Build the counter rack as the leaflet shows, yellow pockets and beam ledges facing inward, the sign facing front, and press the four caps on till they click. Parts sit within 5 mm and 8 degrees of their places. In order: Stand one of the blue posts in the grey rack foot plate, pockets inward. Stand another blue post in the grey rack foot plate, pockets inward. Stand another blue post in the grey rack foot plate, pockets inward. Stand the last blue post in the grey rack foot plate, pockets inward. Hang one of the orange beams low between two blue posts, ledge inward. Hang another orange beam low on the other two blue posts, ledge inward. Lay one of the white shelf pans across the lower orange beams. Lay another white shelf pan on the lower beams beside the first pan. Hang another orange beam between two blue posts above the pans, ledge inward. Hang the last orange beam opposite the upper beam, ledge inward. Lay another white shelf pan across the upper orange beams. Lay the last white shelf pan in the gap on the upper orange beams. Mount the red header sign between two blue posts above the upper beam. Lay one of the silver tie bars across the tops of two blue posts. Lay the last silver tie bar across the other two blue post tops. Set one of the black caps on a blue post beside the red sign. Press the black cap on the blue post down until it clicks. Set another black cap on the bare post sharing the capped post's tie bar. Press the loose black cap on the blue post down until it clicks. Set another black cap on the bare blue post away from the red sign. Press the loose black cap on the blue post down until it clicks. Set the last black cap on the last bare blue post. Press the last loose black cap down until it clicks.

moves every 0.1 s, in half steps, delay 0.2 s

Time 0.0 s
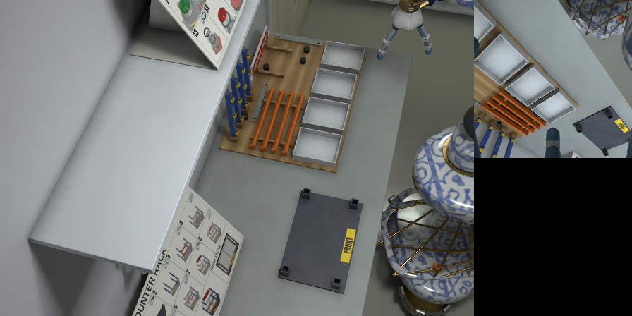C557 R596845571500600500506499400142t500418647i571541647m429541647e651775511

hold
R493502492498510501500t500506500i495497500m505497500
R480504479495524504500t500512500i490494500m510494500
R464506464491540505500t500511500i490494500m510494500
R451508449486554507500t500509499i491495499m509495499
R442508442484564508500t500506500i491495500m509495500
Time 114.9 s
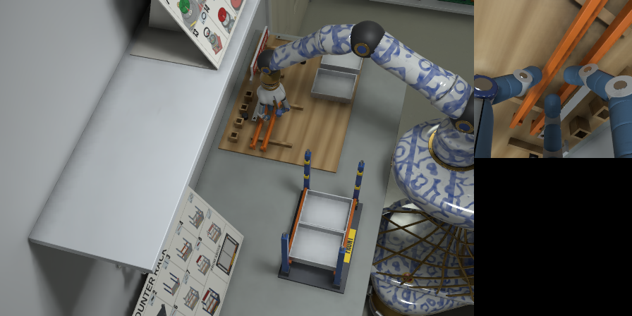C557 R497903556501600500404501529026t500479647i518510647m482510646e561796531

R501524502
R500524500
R500522500t500503500i498499500m502500500
R500514500t500505500i496498500m504498500
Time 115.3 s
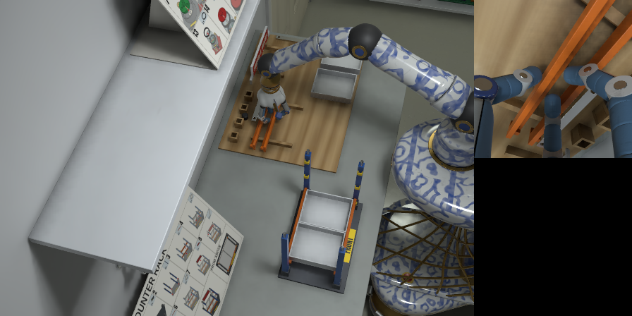C557 R497908557501600500404501529026t500479647i518510647m482510646e559799532

R500506500t500505500i496498500
Rt500505500i496498500m504498500
Rt500500499i496498500m504498500
R501502502t500500499i496498500m504498500
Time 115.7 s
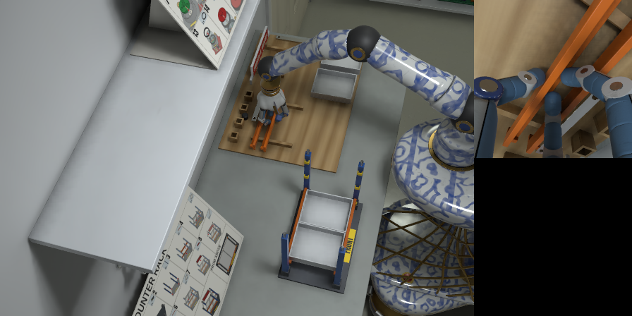C557 R497911557501600500404501529018t500483647i515508646m485509646e559801532

Ri496498500m504498500
Ri496498500m504498500
Rm504498500
Ri496498500m504498500
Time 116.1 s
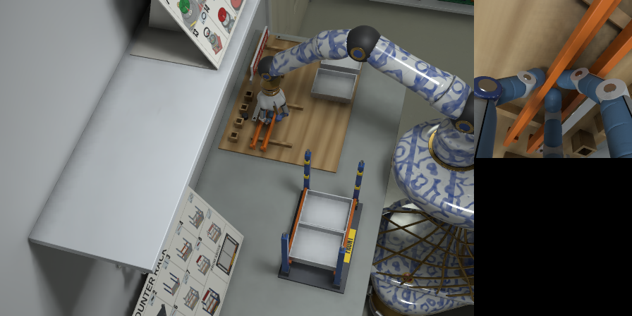C557 R497911557501600500404501529012t500483646i511506646m489506646e559801532

Rm504498500
Ri496498500m499500500
Ri496497500m499500500
Rt500503499i497498498m504497498
Rt500509497i491494494m512493494
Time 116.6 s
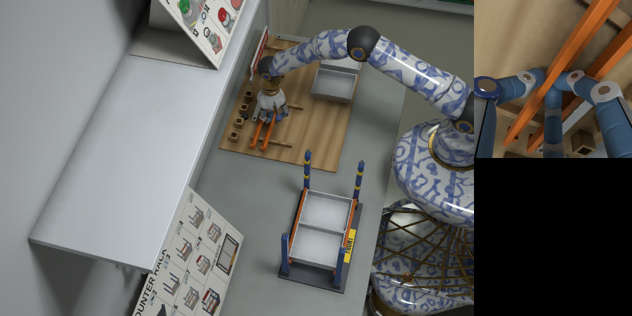C557 R497911557501600500404501529007t500482647i507504647m492505647e559801532

R503500501t500514494i485491489m517490489
R502482499t500514493i484491488m517490488
R499460498t500514493i484490488m517490488e514476504
R503444490e518462498
R506432481
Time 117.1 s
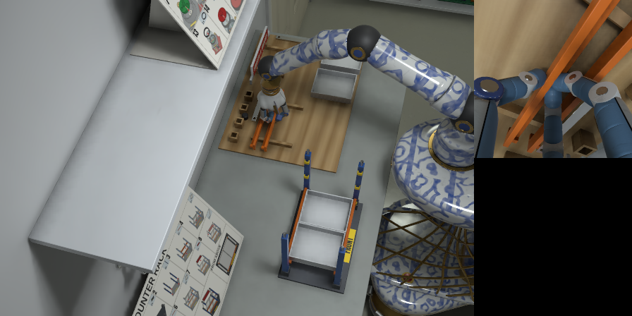C557 R497910557501600500404501529003t500484646i506503646m494503646e559800532

R508416463
R511406447
R516404435
R519408426
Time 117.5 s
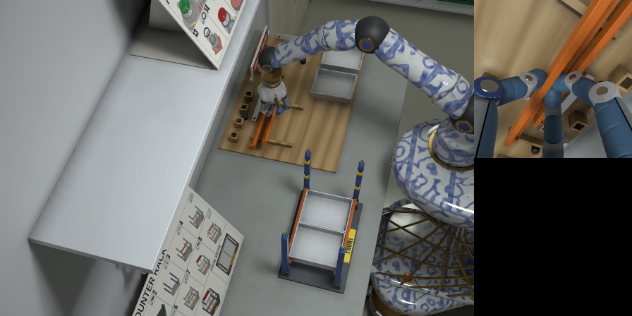C557 R498895552501600501404501529003t500484646i506503646m494503646e564789530

R520414419
R522418416
R522422410497498499500
R520426406i484491489
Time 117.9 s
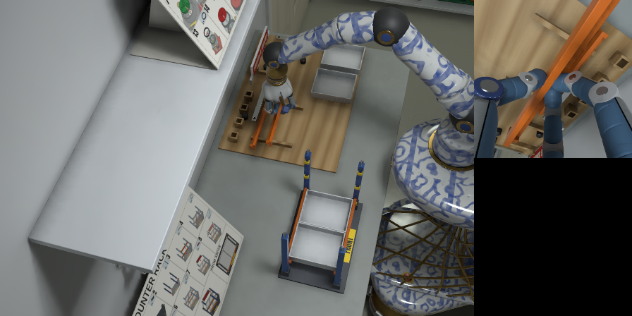C557 R502875537500600501404500529003t500484646i506503646m494503646e572774520

R522432405
R523436403
R525438400499498498500
R526440398
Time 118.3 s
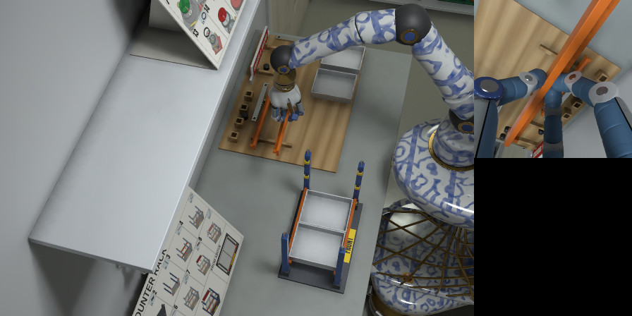C557 R507859517500600500404500528003t500484646i505503646m494503646e580763509

R528446397
R533454395
R542462394500498500500
R549470396
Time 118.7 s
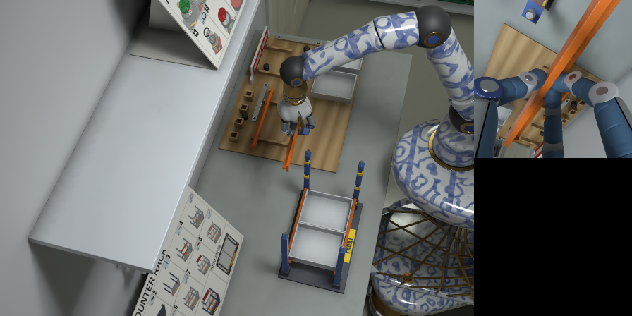C557 R512848498501600501404500527003t500484646i505503646m494503646e589756500

R556478398497498499500
R558484399
R563490400
R565494401
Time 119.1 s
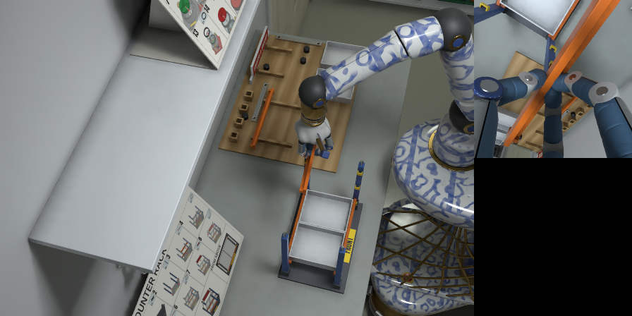C557 R521840476500600501404500527003t500484646i505503646m494503646e597752493

R568500404499498498500
R570510408
R569532417
R568554428
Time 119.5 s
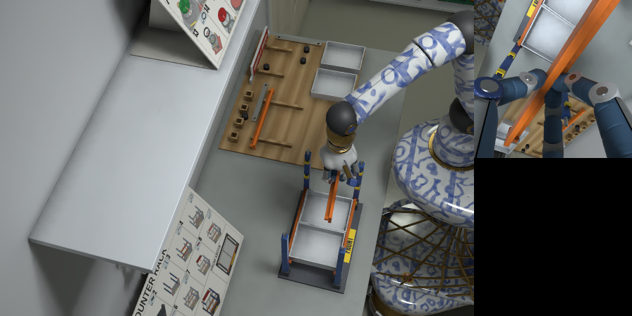C557 R537839451501600501403500526003t500484646i505503646m494503646e604750488

R561576451
R553594475498498501500
R537602498
R522598516
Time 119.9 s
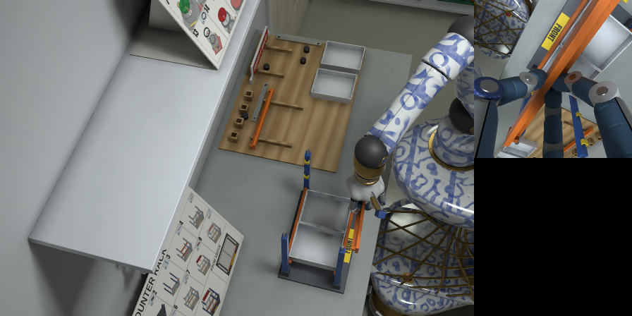C557 R552850436501600501403501525003t500484646i505503646m494503646e605750484

R504576518499494498500
R492550513500488500500
R492524507
R499506503
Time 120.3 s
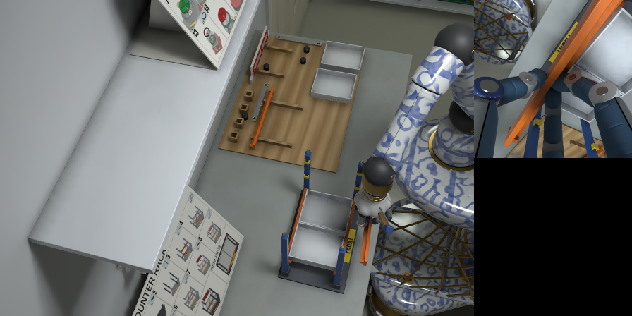C557 R557870438501600501403501523003t500484646i505503646m494503646e597753482

hold
hold
R488500502499500496500
R477502506498502494500
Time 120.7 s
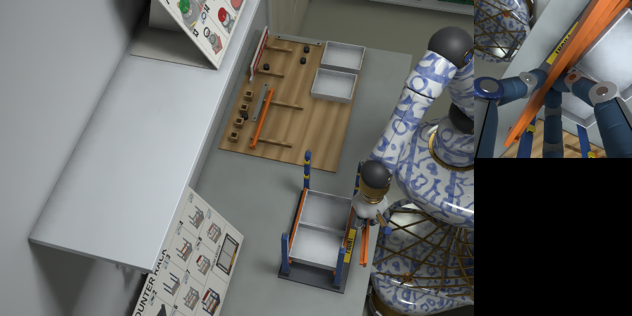C557 R556874438501600501402501519003t500484646i505503646m494503646e595754481

R473502507
R475500509
R477500508
R480500509
